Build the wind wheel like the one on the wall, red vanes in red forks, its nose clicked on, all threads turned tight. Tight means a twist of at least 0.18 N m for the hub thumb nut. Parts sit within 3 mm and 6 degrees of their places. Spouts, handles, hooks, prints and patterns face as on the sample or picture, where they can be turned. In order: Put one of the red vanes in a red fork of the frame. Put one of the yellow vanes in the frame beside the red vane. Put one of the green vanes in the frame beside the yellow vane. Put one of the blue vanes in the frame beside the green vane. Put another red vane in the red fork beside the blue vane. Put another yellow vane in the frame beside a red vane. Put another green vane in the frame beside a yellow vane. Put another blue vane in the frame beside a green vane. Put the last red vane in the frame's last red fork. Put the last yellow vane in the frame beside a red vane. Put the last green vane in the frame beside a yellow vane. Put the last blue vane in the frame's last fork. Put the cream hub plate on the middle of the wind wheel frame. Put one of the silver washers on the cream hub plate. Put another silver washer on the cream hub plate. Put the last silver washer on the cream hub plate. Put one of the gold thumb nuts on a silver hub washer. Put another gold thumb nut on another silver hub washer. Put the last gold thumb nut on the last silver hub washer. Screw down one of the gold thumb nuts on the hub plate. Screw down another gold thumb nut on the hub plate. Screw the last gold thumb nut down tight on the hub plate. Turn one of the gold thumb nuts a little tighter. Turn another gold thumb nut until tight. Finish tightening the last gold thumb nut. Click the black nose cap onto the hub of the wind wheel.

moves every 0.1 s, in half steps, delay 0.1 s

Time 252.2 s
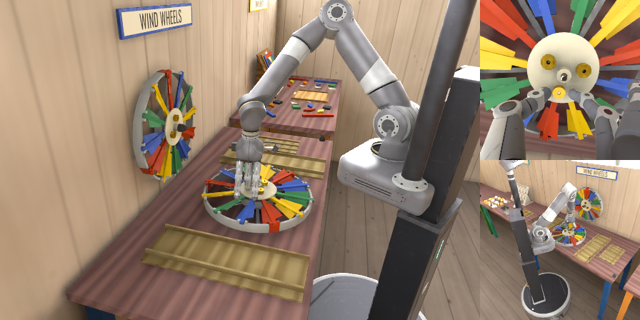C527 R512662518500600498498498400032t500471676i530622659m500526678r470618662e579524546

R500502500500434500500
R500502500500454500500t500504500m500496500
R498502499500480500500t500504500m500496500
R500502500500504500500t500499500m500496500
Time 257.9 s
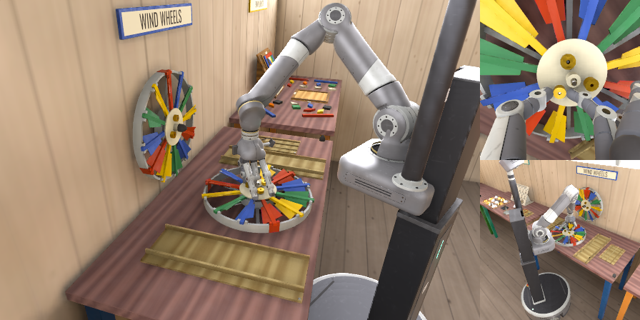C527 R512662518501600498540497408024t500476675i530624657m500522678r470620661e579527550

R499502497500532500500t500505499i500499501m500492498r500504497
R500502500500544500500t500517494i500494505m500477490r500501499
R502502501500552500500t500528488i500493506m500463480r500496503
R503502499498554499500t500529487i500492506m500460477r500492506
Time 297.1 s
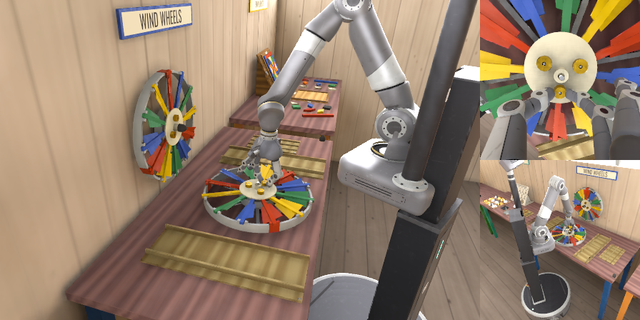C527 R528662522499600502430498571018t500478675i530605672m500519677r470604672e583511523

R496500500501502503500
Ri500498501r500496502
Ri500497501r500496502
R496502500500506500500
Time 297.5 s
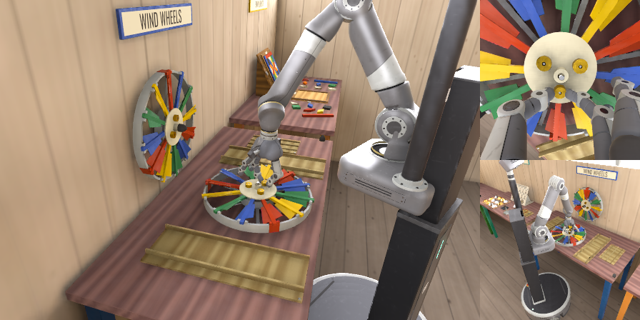C527 R528662522498600502430498572018t500478675i530600674m500519677r470598675e583510523

R496502500500522500500i500497501
R496502500501540503500i500496501r500498500
R496502500501548503500
R496502500500546500500
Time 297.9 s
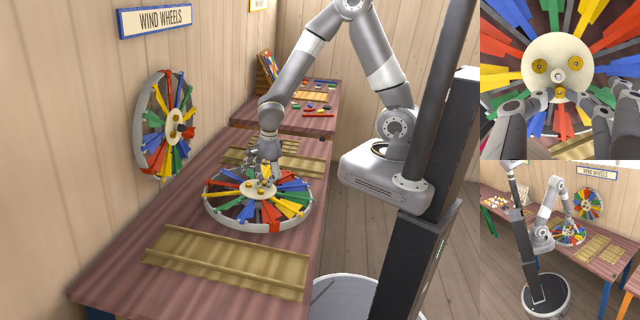C527 R528662522499600502445498584018t500478675i530595676m500519677r470595676e583510522

R495502501500530500500
hold
hold
R496500502t500521491m500467484
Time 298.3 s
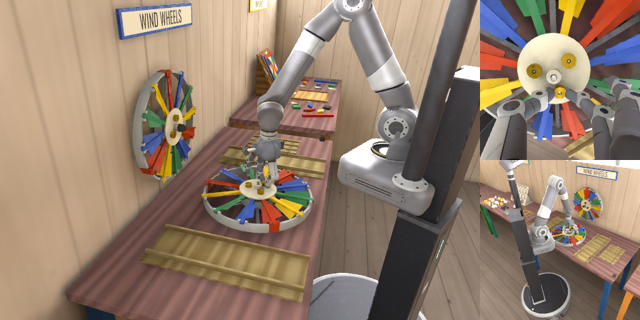C527 R528662522500600502460498592018t500478675i530594676m500519677r470595676e582510520

Rt500507498m500488496
R495498501t500499500m500501500
Rt500498500m500502500
R497498501t500498500m500503500
Rt500497500m500503500
Ri500502499m500504500r500502499
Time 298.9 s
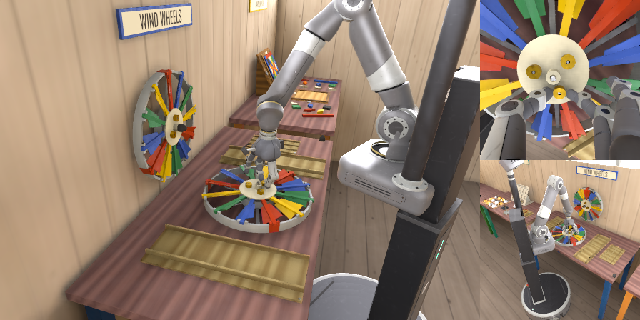C527 R527662522499600502460498592025t500474675i530594676m500522678r470595676e582510520

hold
R500500500500498500500i500510495r500510495
R500500500500478500500t500499500i500515492r500519490
R500500500500452500500i500521488m500501500r500520488
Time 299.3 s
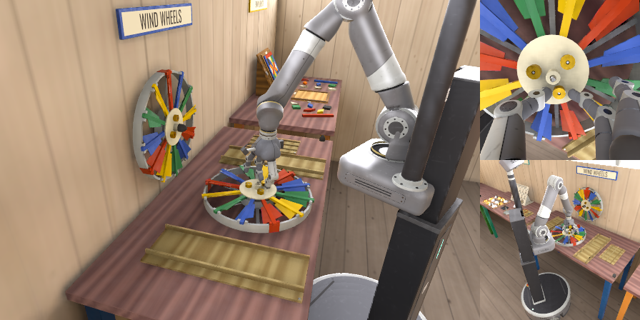C527 R527662522499600502458498591030t500472675i530600673m500526678r470601673e582510520

R502500501500434500500t500499500r500515490
R502500501500424500500i500512491r500511491
R500502500500422500500i500508493m500501500r500508494
R500502500500422500500t500504500i500507494m500496500r500506495e508508534
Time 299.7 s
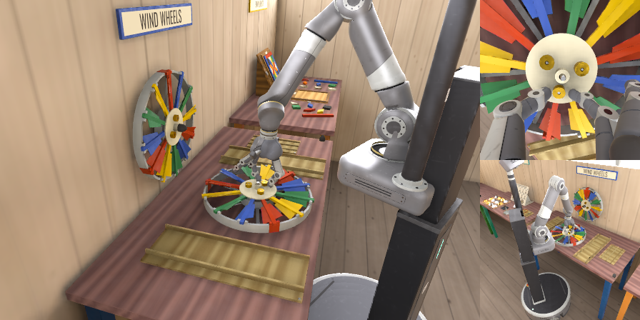C527 R527662522498600502418497557032t500472676i530619661m500526678r470621660e584510524

R500502500500430500500
R500502500500444500500t500504500m500496500
R501502498500468500500t500499500m500496500
R500502500500494500500m500496500
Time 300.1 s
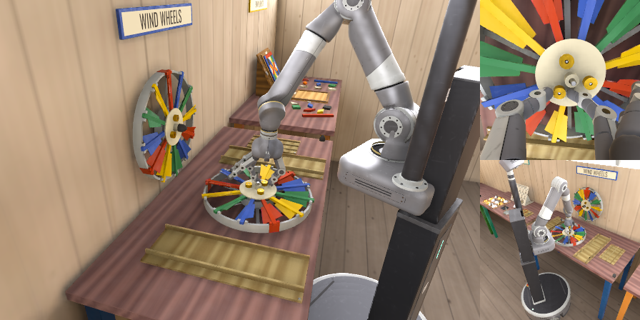C527 R527662521497600501401497512025t500475675i530625656m500523678r470625657e585512530

R499502502500518500500m500496500
R499502502500534500500t500504499i500499501m500494498r500499501
R500502500500548500500t500516495i500494505m500478490r500494505
R500502500500556500500t500526490i500493506m500464481r500493506
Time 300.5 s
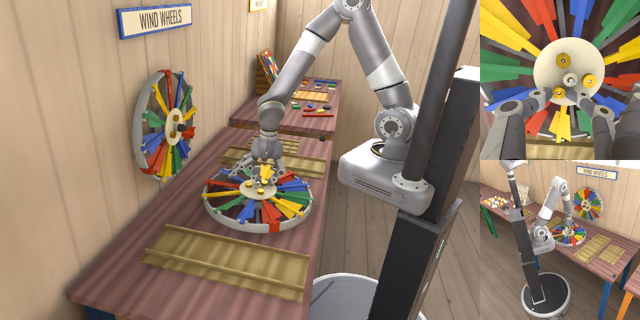C527 R527662522498600501404498528021t500475675i530625657m500519678r470624657e585512529

R500502500500558500500t500528487i500493506m500460477r500493506
R500502500499560502500t500528488i500492506m500459477r500492506
R500500500499560502500t500527488i500492506r500492506
R500500500500558500500i500492506r500492506
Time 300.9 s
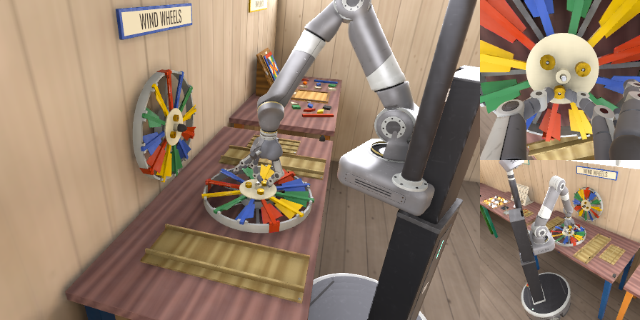C527 R527662522498600501426498567018t500477674i530615665m500518677r470615665e583511525

R500500500500558500500i500492505r500492505
R499500502502558501500i500492505r500492505
R499500502502558501500i500492505r500494504
R497500501502556501500i500492504r500493504
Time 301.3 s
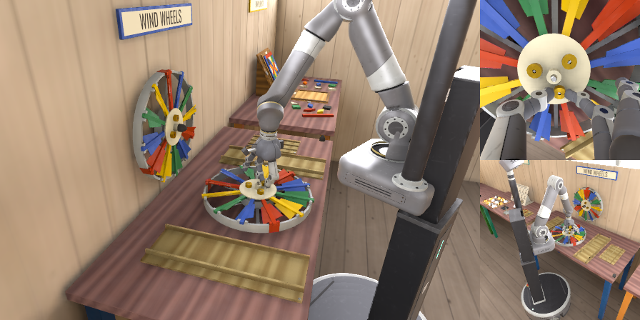C527 R527662522499600502462498593018t500477674i530605671m500518677r470605671e582510520

R499500502502548501500r500496502
R499500502500540500500
R497500501500522500500i500496502r500498501
hold
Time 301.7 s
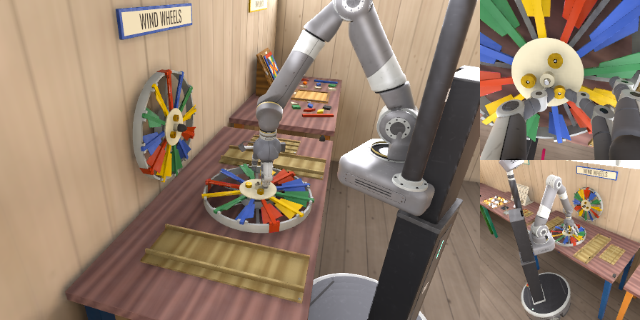C527 R528662522500600502496498600018t500477674i530598675m500518677r470600674e581510517

R499500502502500501500
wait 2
Rt500520492m500468485r500499500
Rt500507498m500488496
Rt500499500m500501500r500501500
Rt500498500m500502500r500501500
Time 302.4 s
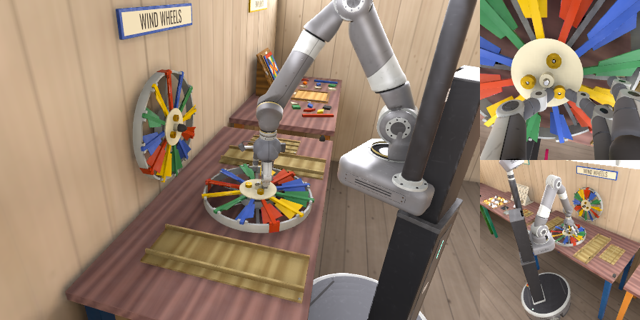C527 R528662522500600503498497600019t500477675i530595676m500519677r470598675e581510516

Rt500497500m500503500
hold
Rt500498500m500502500
hold
Rt500498500
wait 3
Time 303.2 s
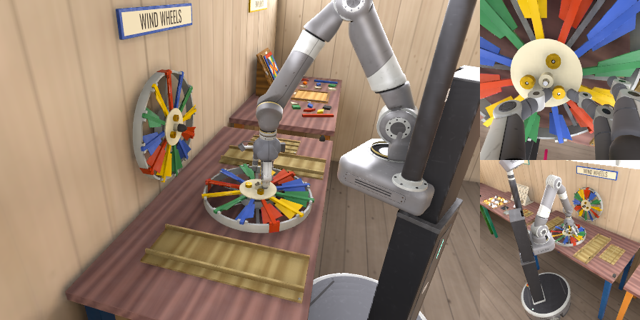C527 R527662522500600503497497600027t500473674i530595676m500523678r470599675e581510516

R500498500500496500500
R500498500500474500500
R500500500500450500500i500509496m500502500r500507496e505502524
R500500500498432499500t500500501i500517491m500503500r500514491
R500500500498422499500t500499501i500521487m500503500r500519487
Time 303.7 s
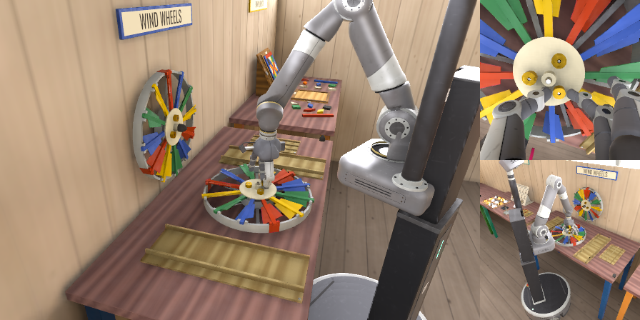C527 R527662522499600503477497597028t500472675i530597676m500523678r470600674e582510518

R500500500500418500500i500517488r500517488
R500500500500418500500i500512490r500512491
R500500500500418500500i500507494m500501500r500506495
R502500501500418500500t500503500i500505496m500497500r500503497
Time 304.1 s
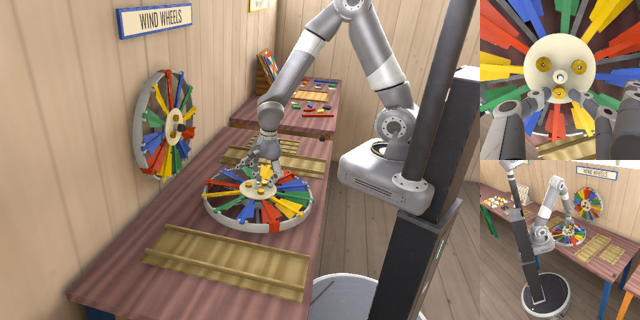C527 R527662522498600501419498559032t500471675i530620661m500526678r470622659e584511526

R502502501500428500500t500504500m500496500r500502498
R500502500500442500500
R500502500500466500500t500504501m500496501
R500502500500494500500t500499501m500496501
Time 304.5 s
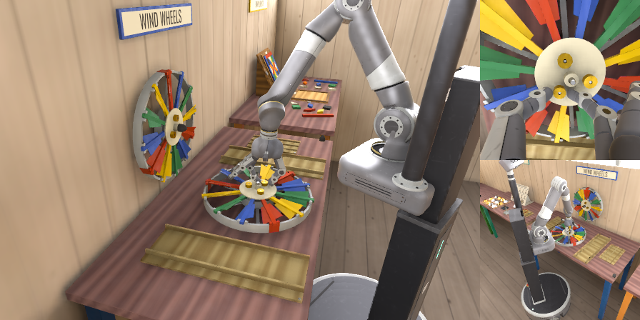C527 R527662522498600501401498515025t500474675i530624658m500523678r470622660e585512529

R499502502499516502500m500495500
R499504502499532502500t500505498i500499500m500492497r500502498
R500504500500546500500t500517494i500496504m500477490r500499501
R500504500500552500500t500527488i500493506m500463479r500496504
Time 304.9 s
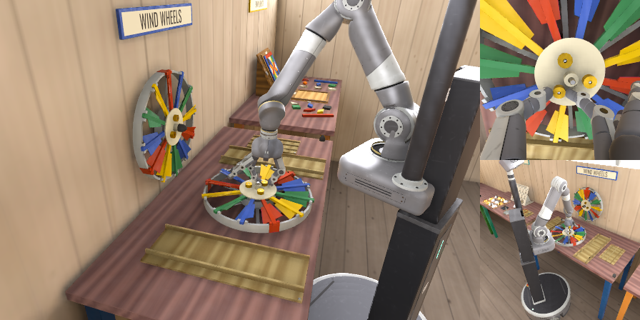C527 R527662522497600500402497522022t500475676i530624658m500520678r470622660e585511529

R500502500500554500500t500529487i500492506m500459476r500493506
R498502499502554501500t500529487i500492506m500459476r500491507
R498502499502548501500i500492506m500459477r500492506e496498486
R498502499499540502500i500492505r500494504
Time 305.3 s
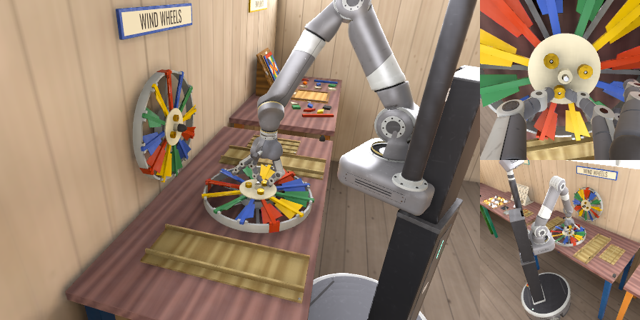C527 R527662522498600502418498558018t500477675i530615664m500519677r470615665e583511524

R497502501499524502500t500527488i500492505
Ri500492505r500496502
Ri500492505r500495503
R497502501502502501500i500492505r500494504
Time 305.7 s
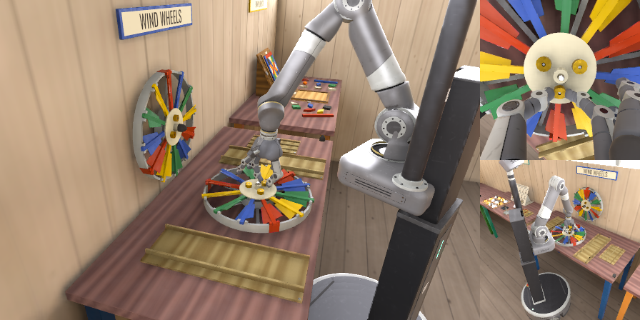C527 R527662522498600501430498572018t500478675i530606671m500519677r470608670e583511524

Ri500494503r500494503
hold
R497502501500504500500
R497502501500522500500i500497501r500496501
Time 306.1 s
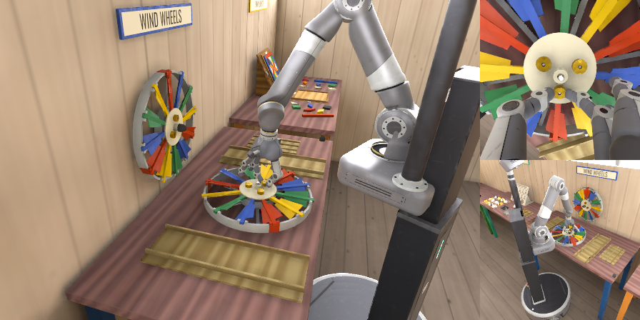C527 R527662522498600502430498572018t500478675i530598675m500519677r470601674e583511523

R497502501501540503500r500495502
R497502501501548503500
R497502501502546501500
R497502501500530500500
